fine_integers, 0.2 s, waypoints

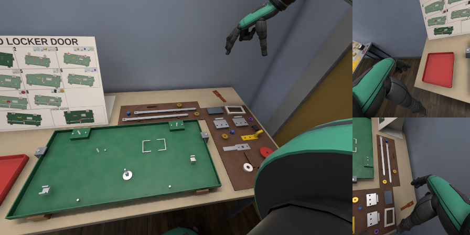R 444 -516 322, -11 -15 -98, 86 49 -17, 96, tips 15 -12 123, 23 106 124, 6 106 125, -10 40 66, -22 39 60. L 399 399 260, 1 -1 -100, -94 -34 -1, 96, tips 15 12 123, 21 -106 124, 4 -106 125, -13 -107 122, -28 -104 102. Base. Head -30 40. Camera 118 -42 498, 60 -38 -70, -49 -87 5
44359,-51584,32195,-15509,-26924,2862,9600,1504,-1226,12300,2328,10556,12428,589,10632,12533,-985,4028,6599,-2152,3911,6006,39875,39874,25993,25738,-18005,171,9600,1509,1200,12309,2107,-10567,12423,399,-10621,12530,-1251,-10689,12154,-2811,-10440,10220,0,0,0,-5185,6915

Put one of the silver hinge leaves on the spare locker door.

41154,-55108,27166,-12421,-28292,2603,9600,1492,-1200,12307,2334,10558,12427,544,10633,12532,-987,4032,6650,-2109,3916,6011,39879,39883,25991,25746,-18007,159,9600,1509,1200,12309,2107,-10566,12423,400,-10621,12529,-1251,-10689,12154,-2811,-10440,10220,21,10,4,-5175,6906
